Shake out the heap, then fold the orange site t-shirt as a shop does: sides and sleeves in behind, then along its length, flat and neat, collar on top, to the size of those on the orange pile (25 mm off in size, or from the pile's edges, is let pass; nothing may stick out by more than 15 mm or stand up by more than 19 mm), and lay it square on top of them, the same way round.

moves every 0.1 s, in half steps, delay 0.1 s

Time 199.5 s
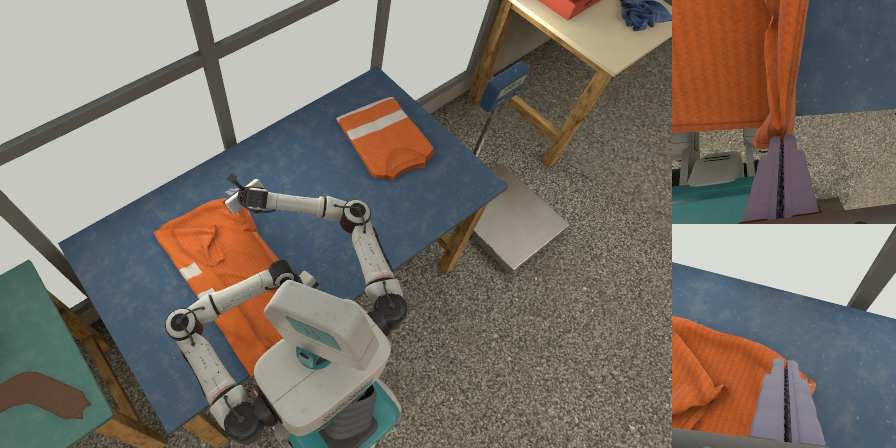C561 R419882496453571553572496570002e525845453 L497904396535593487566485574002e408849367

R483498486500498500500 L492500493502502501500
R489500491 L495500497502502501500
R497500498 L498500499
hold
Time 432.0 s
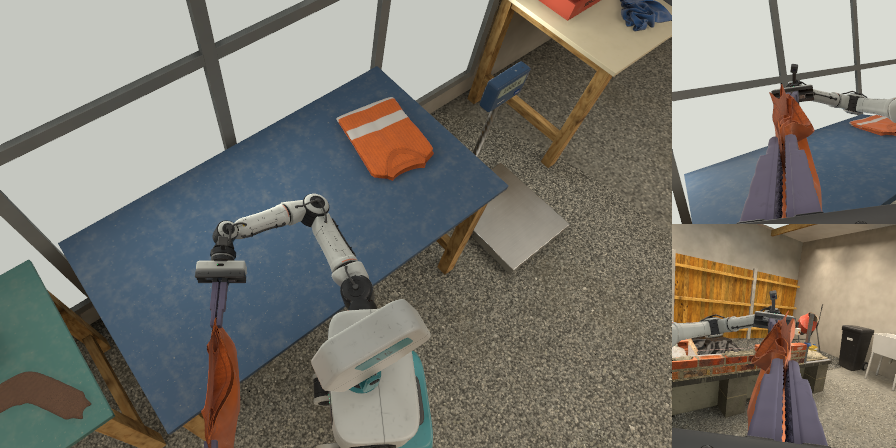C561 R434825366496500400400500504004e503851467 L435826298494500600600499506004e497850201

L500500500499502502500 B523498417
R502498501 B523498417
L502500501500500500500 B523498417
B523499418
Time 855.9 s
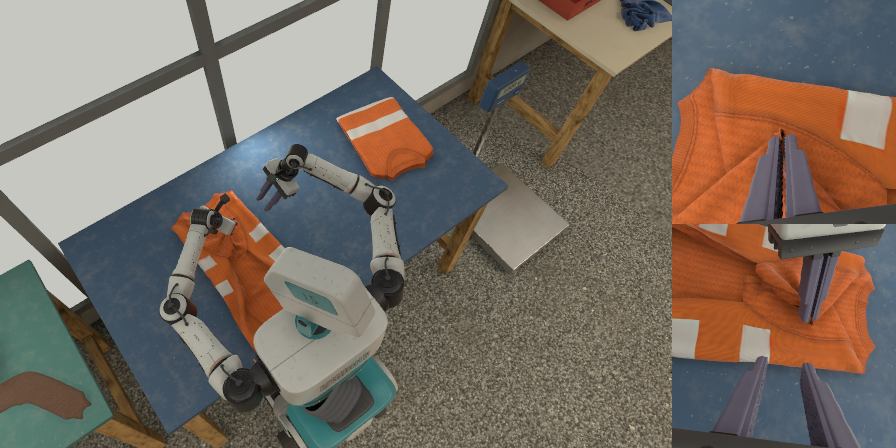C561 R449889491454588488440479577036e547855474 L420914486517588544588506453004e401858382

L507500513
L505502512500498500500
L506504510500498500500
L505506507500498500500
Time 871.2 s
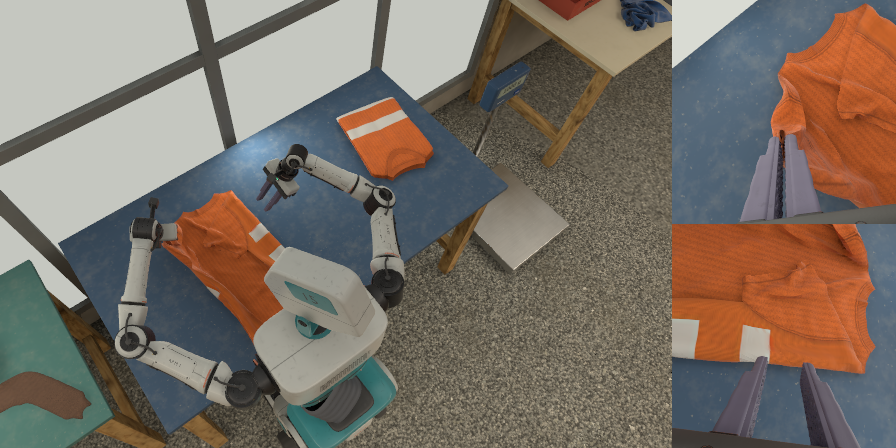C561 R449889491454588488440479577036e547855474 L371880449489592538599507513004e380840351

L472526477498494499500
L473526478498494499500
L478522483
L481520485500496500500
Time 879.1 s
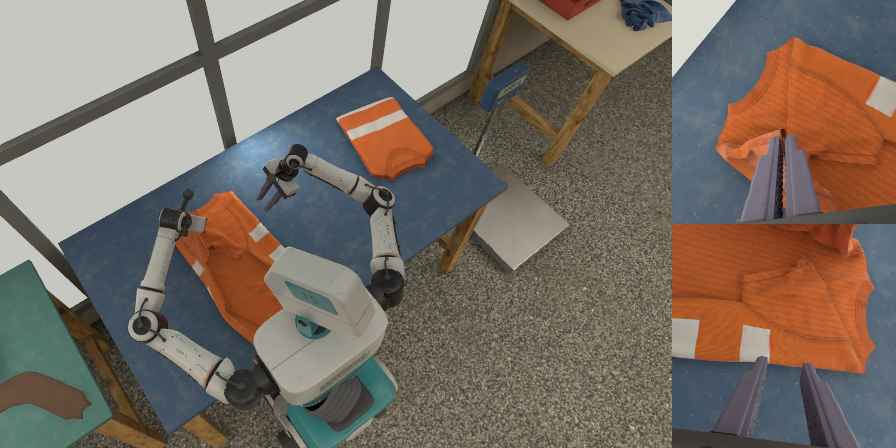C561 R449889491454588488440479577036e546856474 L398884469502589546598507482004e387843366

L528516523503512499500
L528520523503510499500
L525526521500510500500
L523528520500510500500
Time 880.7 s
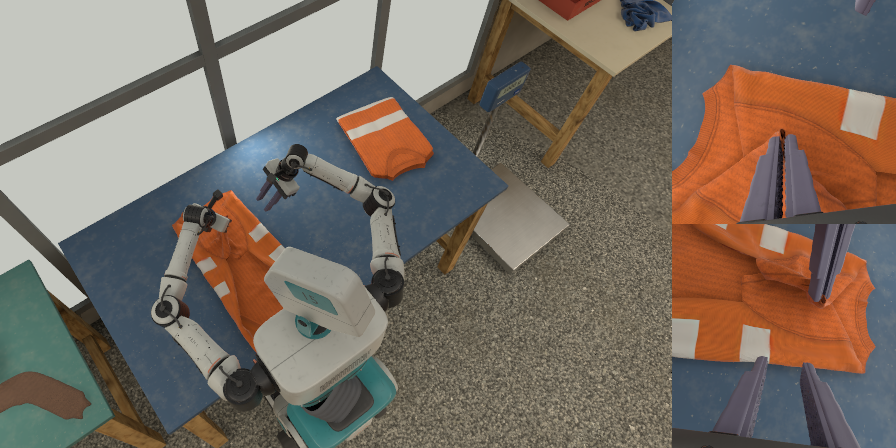C561 R449889491454588488440479577036e546856474 L415904483514588545590507458004e397853379

L509518508500502500500
L506516506500502500500
L506514506
L507514504500502500500
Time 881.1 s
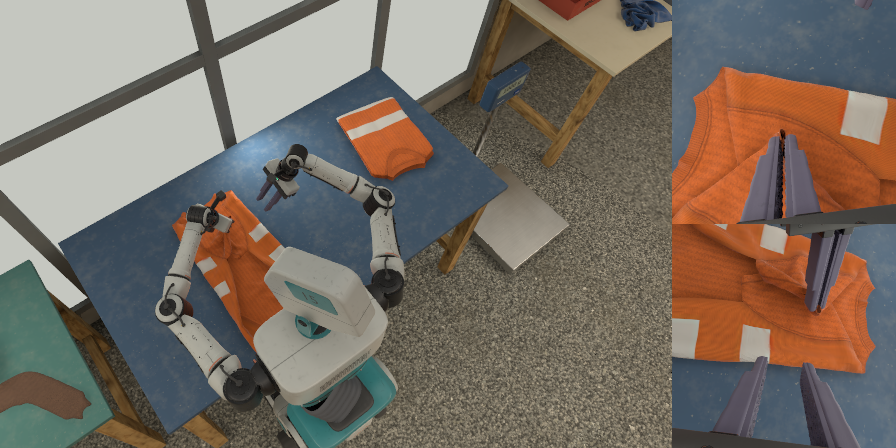C561 R449889491454588488440479577036e546856474 L417908484515588544589507456004e399855380

L507514504
L504514505500502500500
L503512504500504500500
L503510502
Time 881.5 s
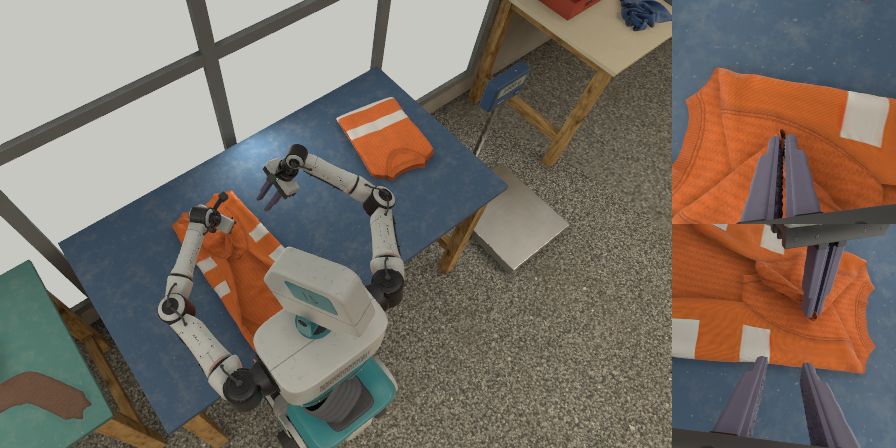C561 R449889491454588488440479577036e546856474 L418911485516588544589506454004e400857381

L503510502
L502510501
hold
hold
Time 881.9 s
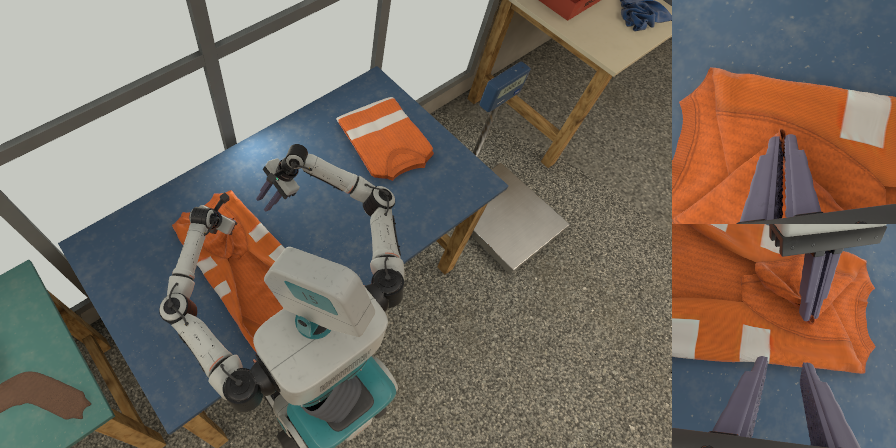C561 R449889491454588488440479577036e546856474 L419913485517588544588506453004e400857381

L500500500
L500500500500502500500
hold
hold
hold
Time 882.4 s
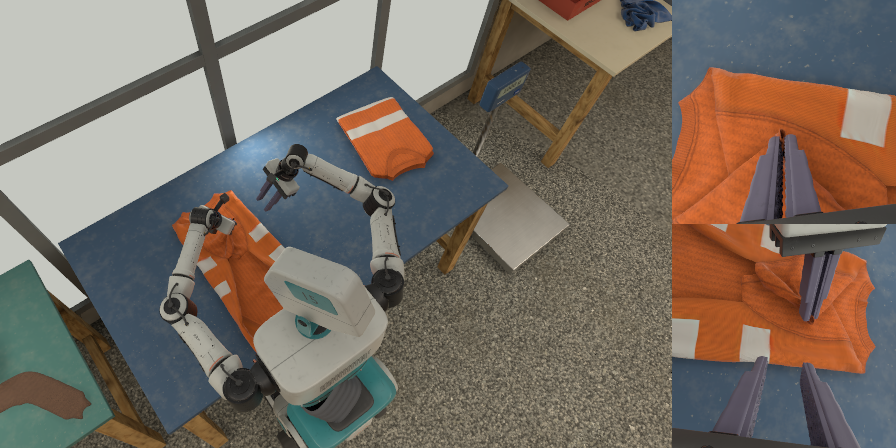C561 R449889491454588488440479577036e546856474 L419913485517588544588506453004e400857381

L504502505
L507504508502500501500
L509504509
L509506509
L507508508
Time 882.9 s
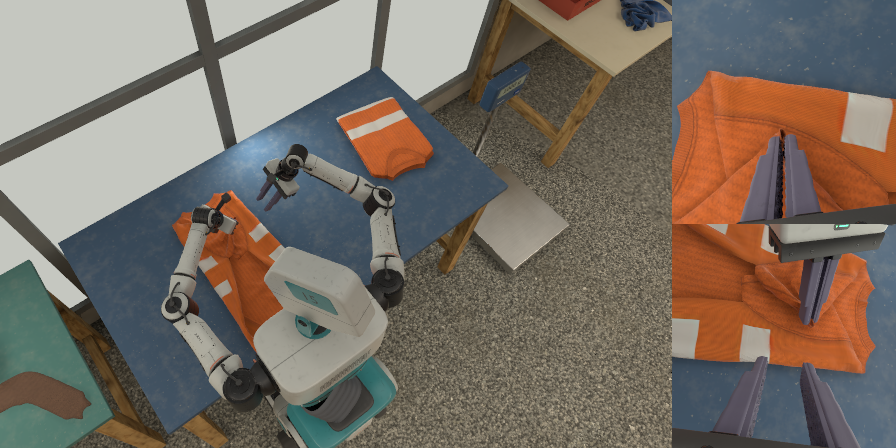C561 R449889491454588488440479577036e546856474 L421914487517588544588507453004e402858383

L503508506
L504508505
L504508505
L503508504
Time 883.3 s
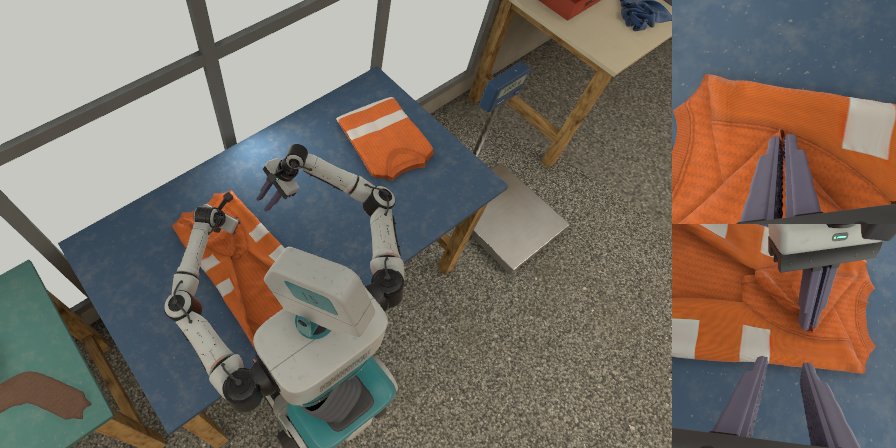C561 R449889491454588488440479577036e546856474 L422916488517588544588507453004e403858384

L499508502500498500512
hold
hold
hold
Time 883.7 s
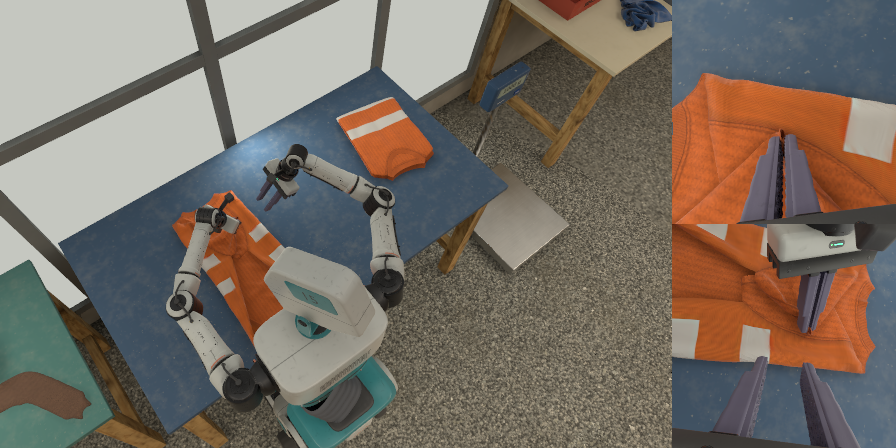C561 R449889491454588488440479577036e546856474 L422917489516588544588507454004e404859384

hold
hold
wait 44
L502500501500500500510
L503500499
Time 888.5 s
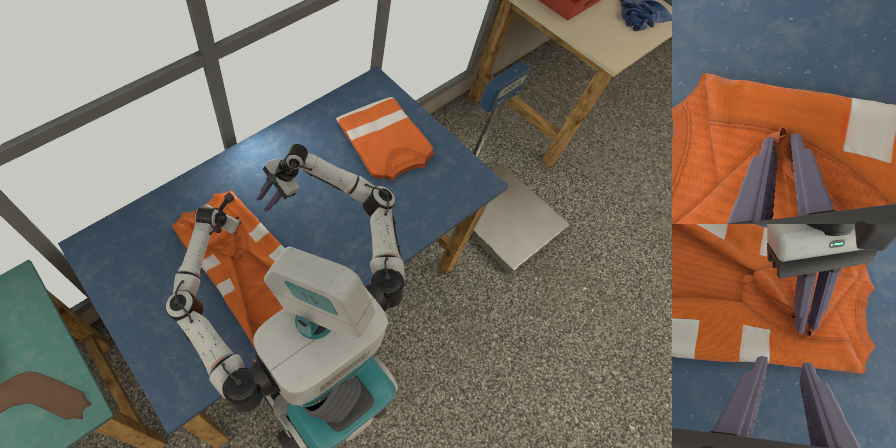C561 R449889491454588488440479577036e546856474 L422917489516588544588507454016e404859384

L505500496500500500520
L507500495
L509500496
L510500494
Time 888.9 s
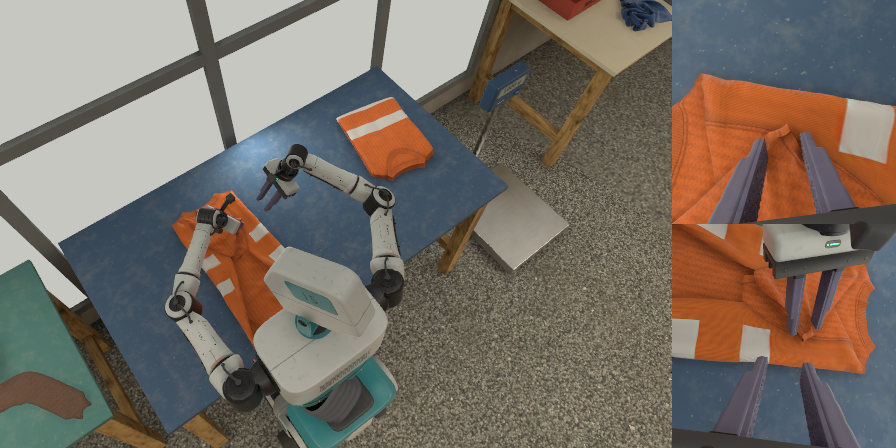C561 R449889491454588488440479577036e546856474 L423917488516588544588507454036e403859383

L510500494
L508500498
L505500498
hold
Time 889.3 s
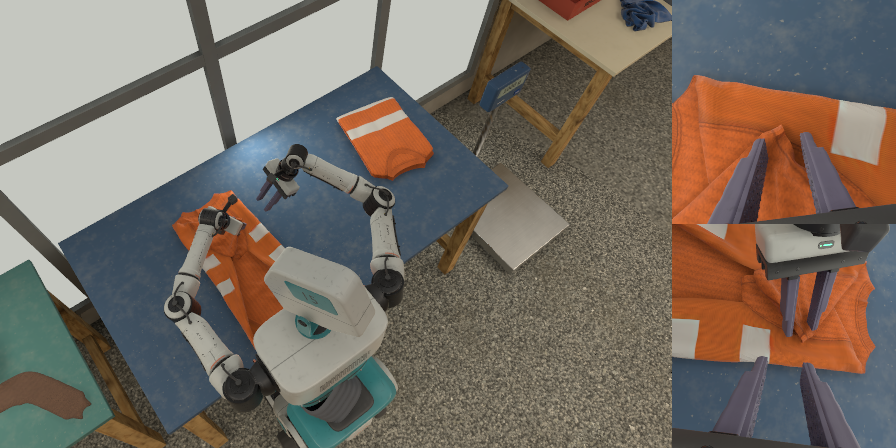C561 R449889491454588488440479577036e546856474 L425917487516588544588507454036e402859383

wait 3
L500498500
L500494500
L500490500
L498488499
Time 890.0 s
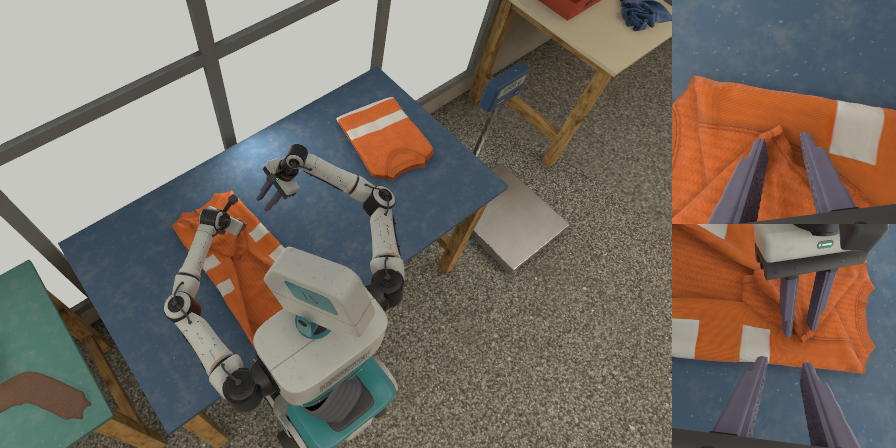C561 R449889491454588488440479577036e546856474 L425916487516588544588507454036e402859383

L498488499500502500500
L498488499
L498488499
L497486496
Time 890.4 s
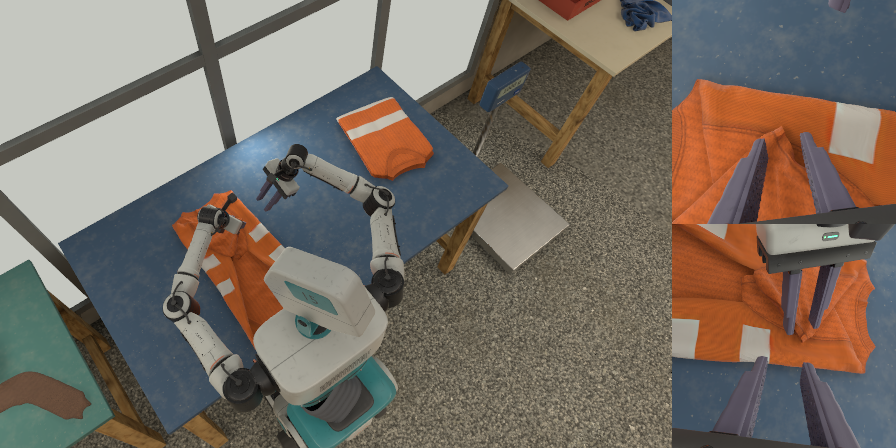C561 R449889491454588488440479577036e546856474 L425914487517588544588507453036e402857383

L497482496501500498500
L497480498
L495482497500502500500
L494480494
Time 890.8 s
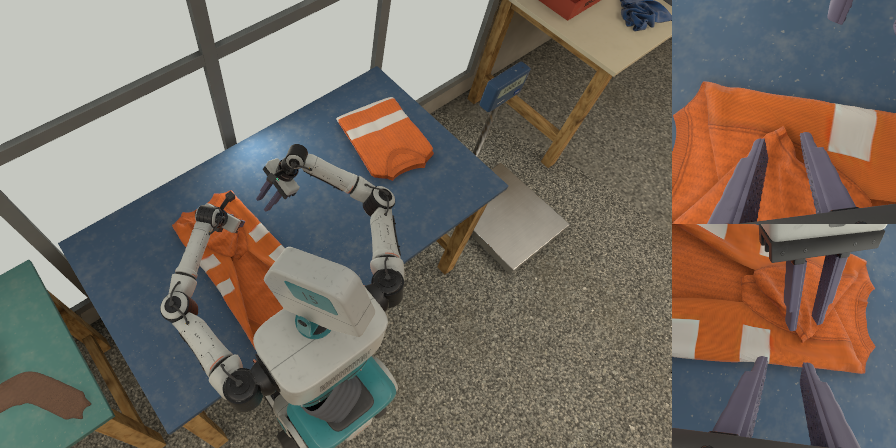C561 R449889491454588488440479577036e546856474 L424910486517588545588507453036e401856382

L492478489499506502500
L488476484499508502500
L481474476499508502500
L476472468501508503500
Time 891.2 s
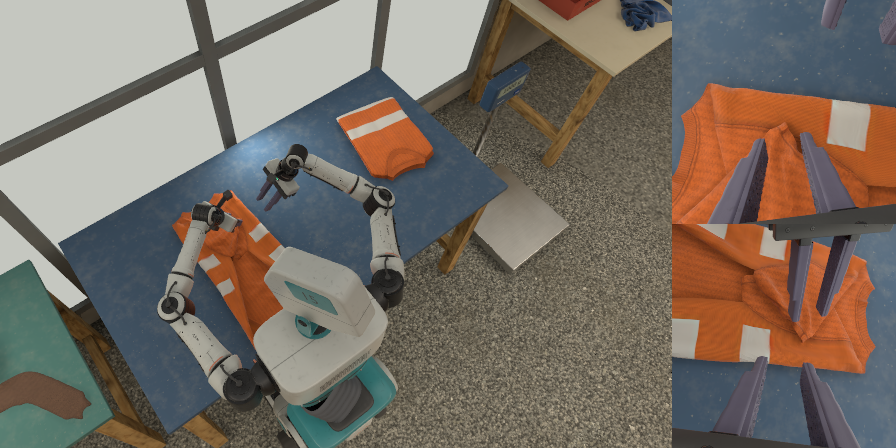C561 R449889491454588488440479577036e546856474 L422905483518588543585508449036e398853379

L472472464501510503500
L470474460498510503500
L471474458498510503500
L471472458499510502500
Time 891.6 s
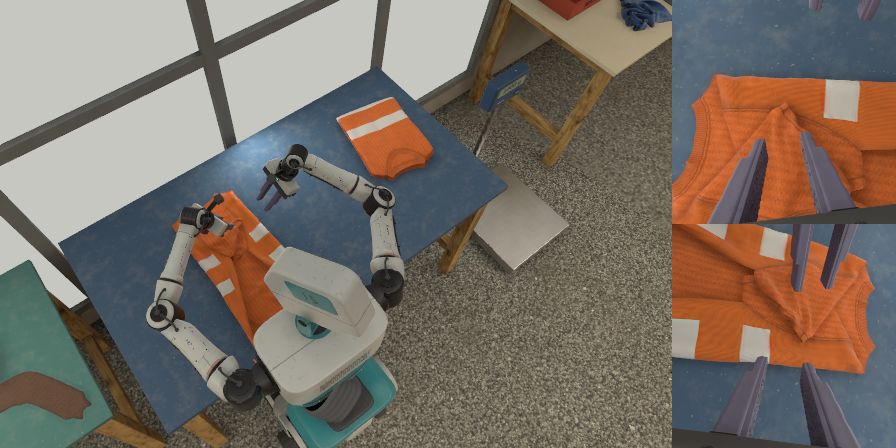C561 R449889491453588488440479577036e546856474 L415899475519589542581510443036e391851372

L471474458499510502500
L474478460499510502500
L476480461498510503500
L478480462498512503500
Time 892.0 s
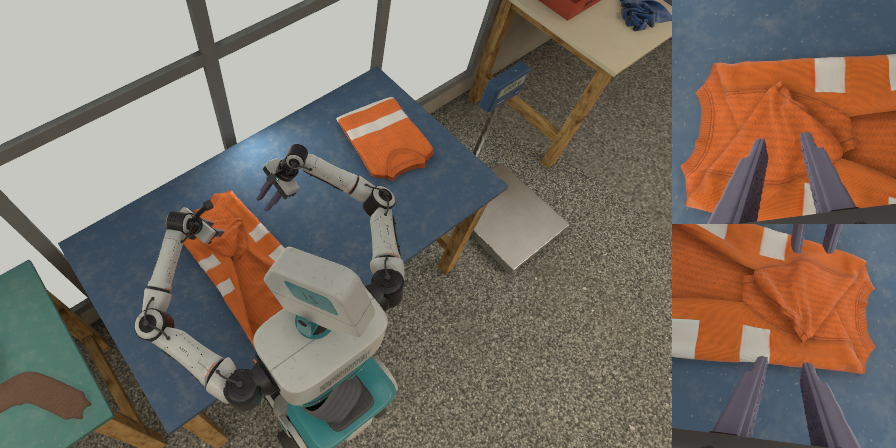C561 R449889491453588488440479577036e546856474 L409893466520589541577511437036e386849365

L476482461498512503500
L478482462498512503500
L480484461496510503500
L482486462496510503500
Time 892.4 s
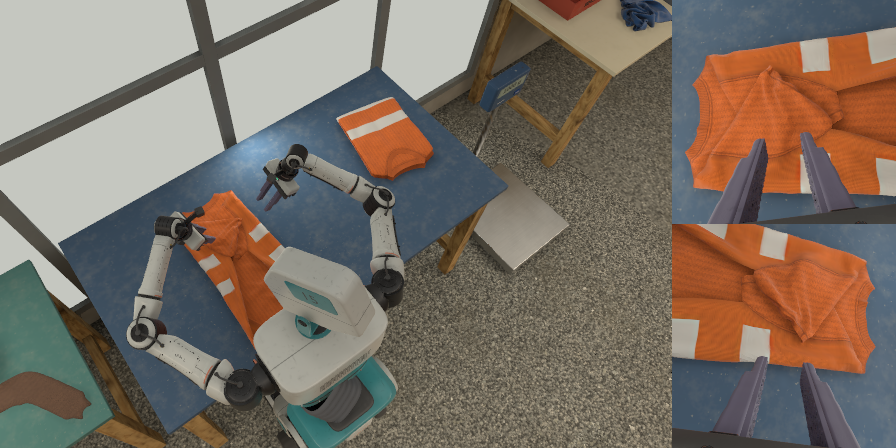C561 R449889491454588488440479577036e546856474 L404889458521590538570513430036e383847359

L481486464498510503500
L480488466498510503500
L484488468499510502500
L485490469499508502500
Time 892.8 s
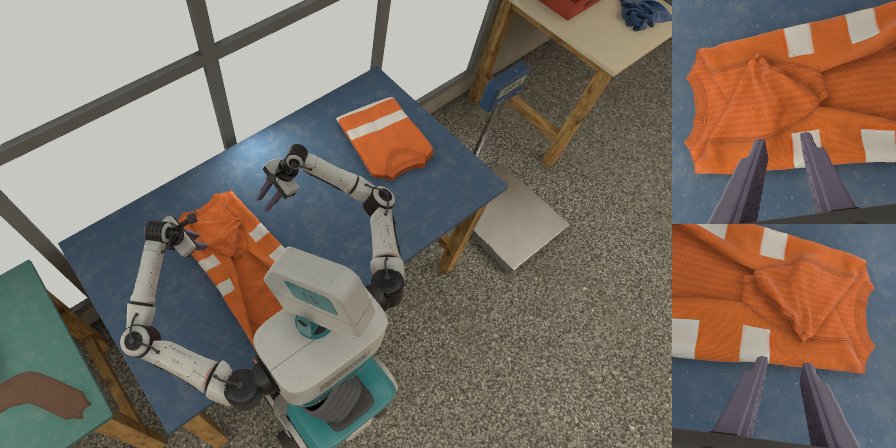C561 R449889491454588488440479577036e546856474 L400886450522591535565513425036e380847354

L486492472499506502500
L488492477499506502500
L493496487
hold
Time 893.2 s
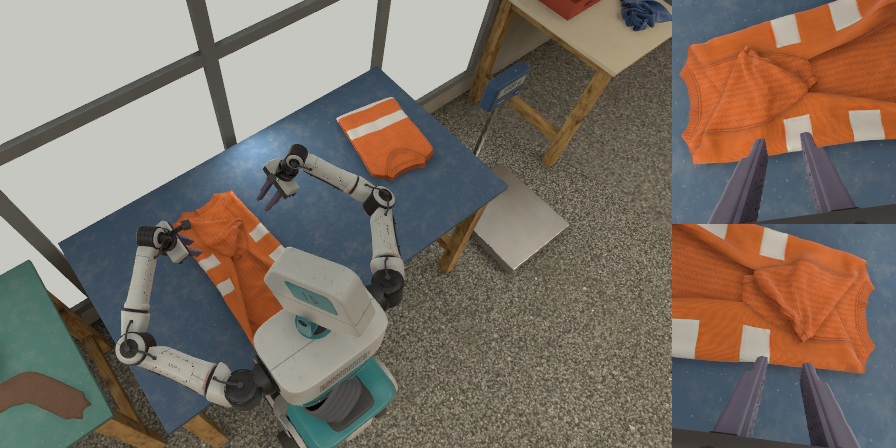C561 R449889491454588488440479577036e546856474 L397884444522592534561514422036e379846350

hold
L500500500 B499500500
B493500500
R500500500 B480500500
B466500500
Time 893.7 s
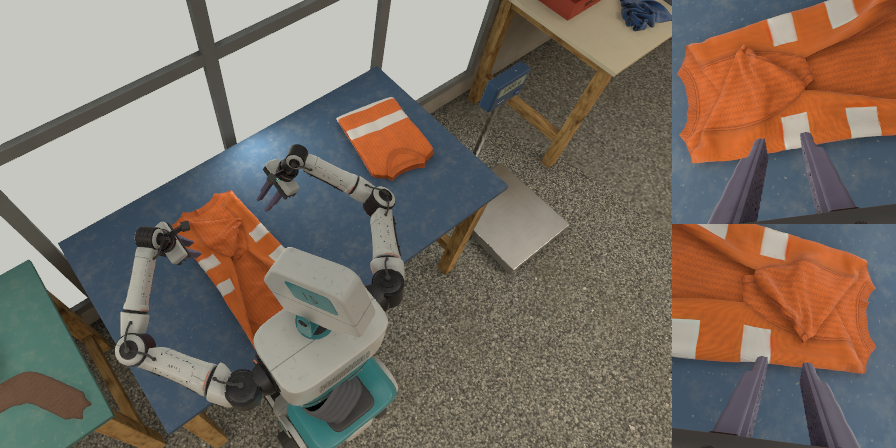C561 R450889489454588488440479577036e549856471 L398885443523592533561513422036e381846347

B454500500
B446500500
B442500500
B441500499
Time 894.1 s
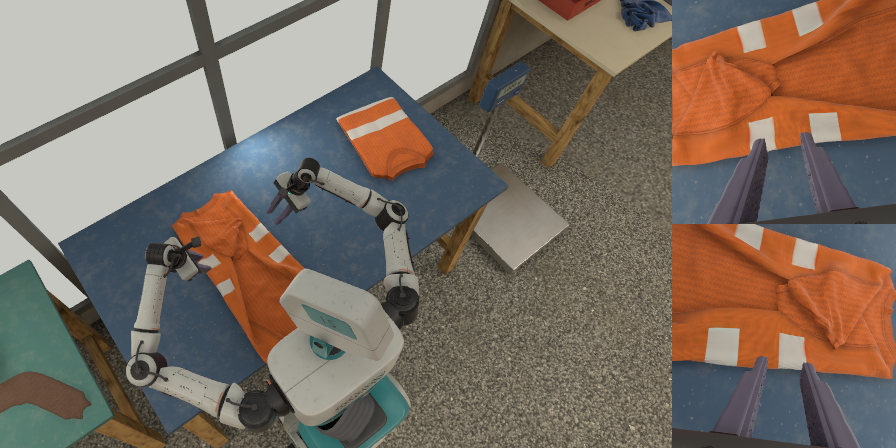C561 R463889472454588488440479577036e562856453 L411884426523592533561514422036e395846329

B443500499
B448500500
B458500500
B470500500
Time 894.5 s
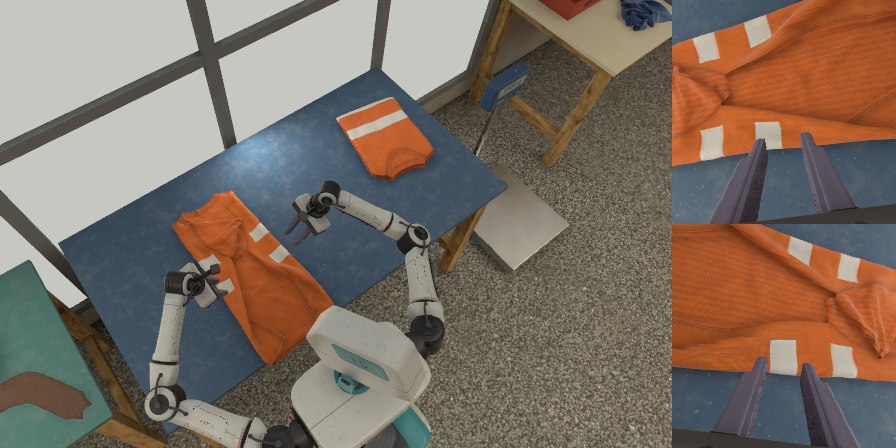C561 R478889453453588488440479577036e576856435 L426884406522592534561514422036e408846311

B483500500
hold
hold
hold
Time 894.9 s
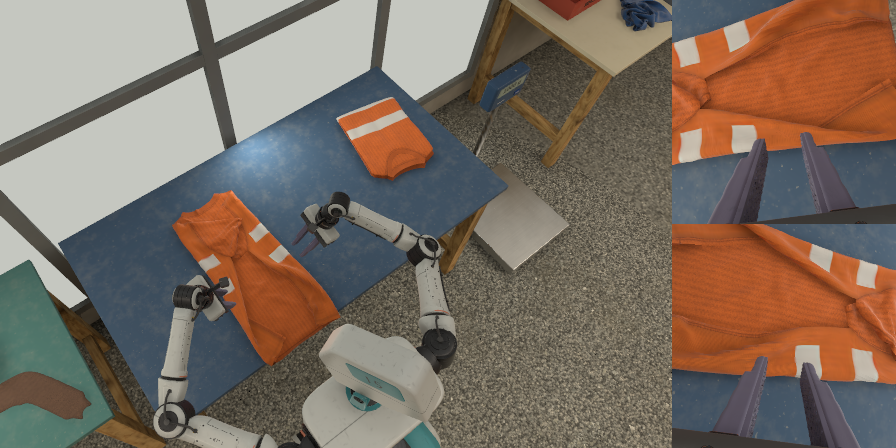C561 R481889448453588488440479577036e579856431 L429884401522592534561514422036e411846307

hold
hold
hold
hold
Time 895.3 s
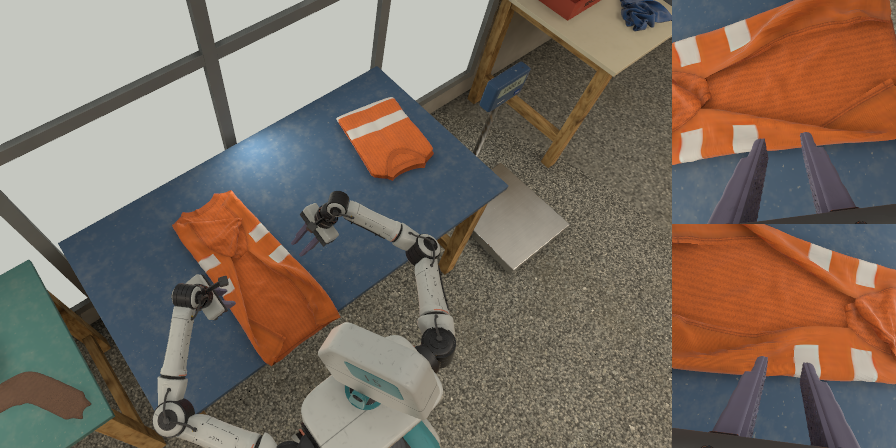C561 R481889448454588488440479577036e578856431 L429884402522592533561514422036e411846308

R499504497499506497500 L506504497500506504500
R498506495497514496500 L510508494499510506500
R498508492496518495500 L513512493498514508500
R498510492497522494500 L516514493497516510500
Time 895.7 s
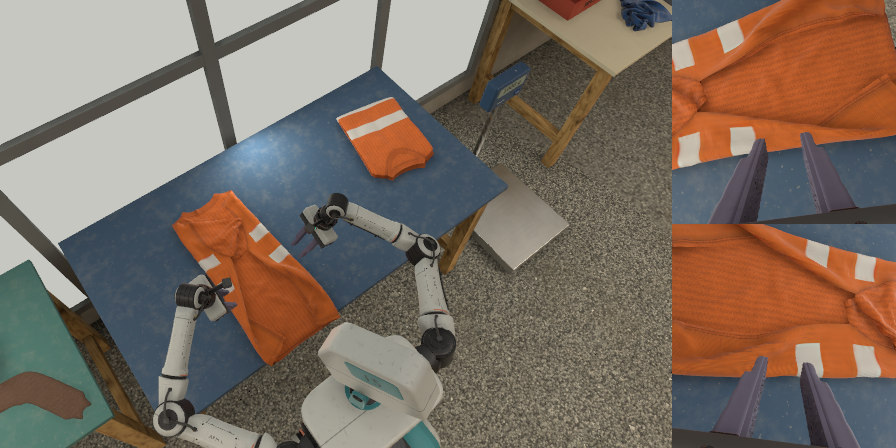C561 R481890447455589490447482583036e579856431 L431886400521593531555516418036e411846308

R499510490497524494500 L518514489499518511500
R499510490495524493500 L518514489498518512500
R497512489495526493500 L519516490498520512500
R497514489496528491500 L521516491498522512500
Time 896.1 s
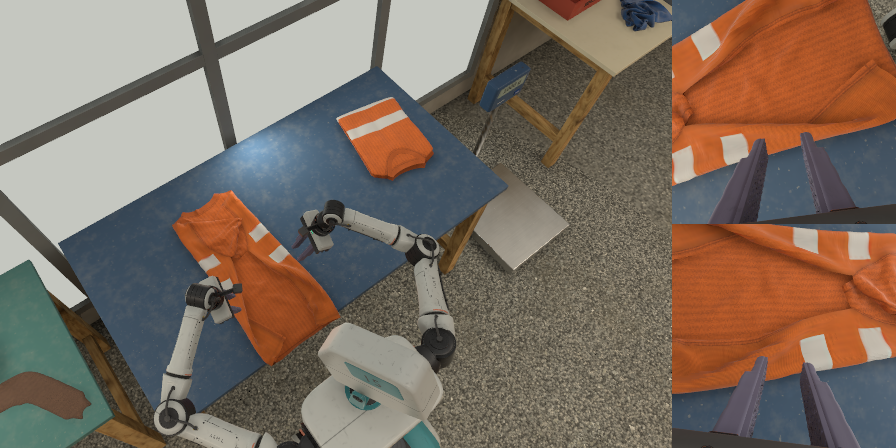C561 R480893445458591496463487592036e577856431 L435889398516595527541519411036e412846309

R498514487494528490500 L523518488497522514500
R498512487493530492500 L523518488497522514500
R496514486493532492500 L523520488497524514500
R497514485494532490500 L525520489496524516500
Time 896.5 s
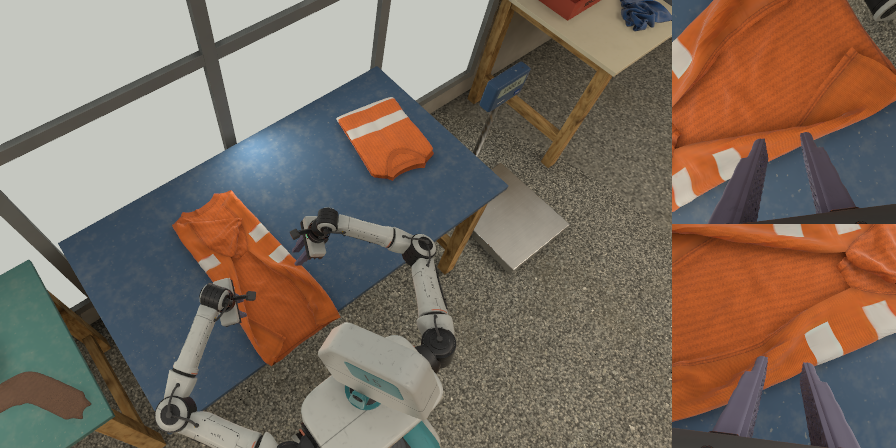C561 R480896442464593500484494599036e574856431 L440893396510597523522520405036e412846311

R498514483494532490500 L525520489496526516500
R499516486494534490503 L525518489497526514500
R499516486494534490500 L525520489498526515500
R497514485494534490500 L523520488497526517500
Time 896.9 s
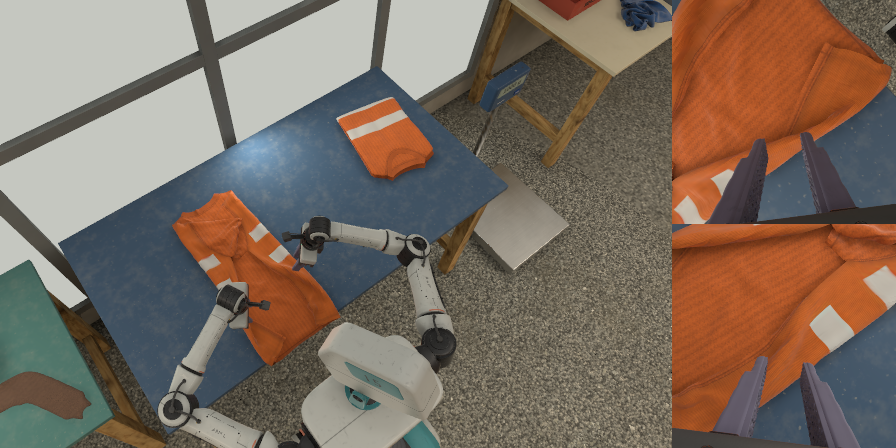C561 R479899438473596504509498600036e570856430 L446898393502598519500519402036e413846313

R498514483492534489500 L525520489496526516500
R500516484492534489500 L525518489496526516500
R499516486494534490500 L523520488496524516500
R497514485496532491500 L525518489497524514500
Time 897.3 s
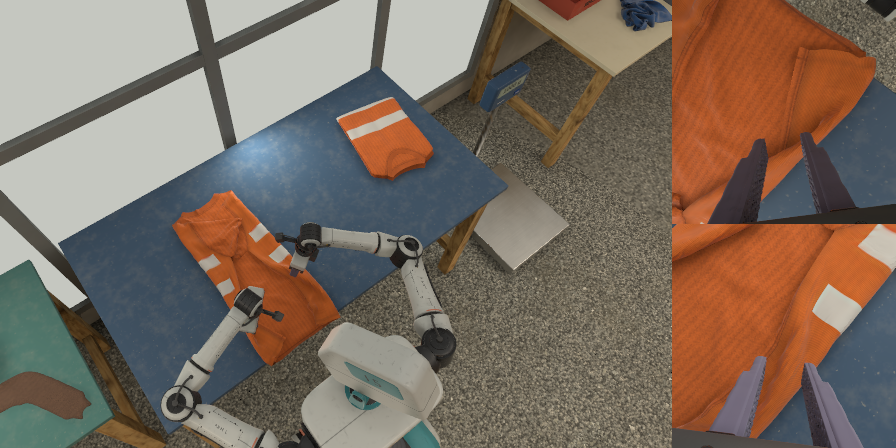C561 R479902435482598505535502594039e564856429 L451902390493598517479515403036e415846317

R498512483494532490500 L524518490497524514500
R498512483493530492500 L522518489497524514500
R499514486493530492500 L522516489497522514500
R499514486496528491500 L521514491498520512500
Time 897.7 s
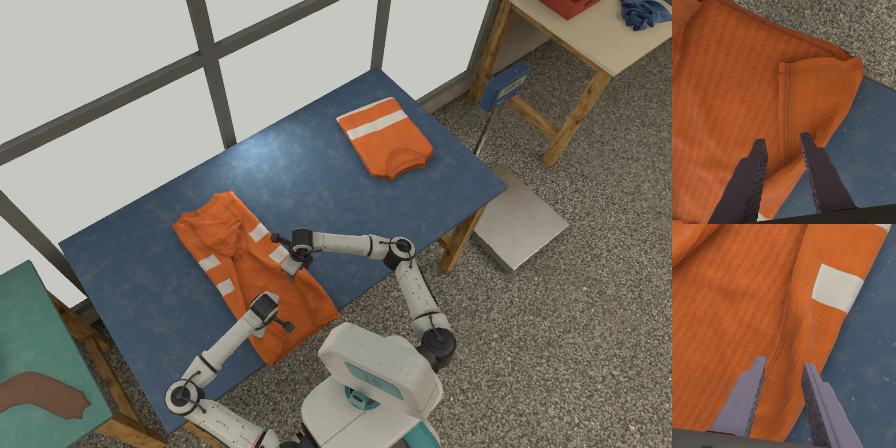C561 R479905431490599504556503583039e559856428 L456906388486598517461510409036e417846320

R497512485496526491500 L518516492498520512500
R499510486495526493500 L518514492498520512500
R500510488495524493500 L517512494499518511500
R499508490497520494500 L516512495499516511500
